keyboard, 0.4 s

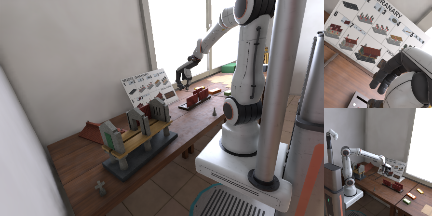R 117 288 1034, -4 100 3, -69 -4 72, 21, tips 21 45 176, 34 88 178, 9 87 178, -14 57 94, -30 55 84. Base. Camera 1255, -5 38 92, 99 13 0

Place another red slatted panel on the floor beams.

> d47 f42 w26 e1 x1
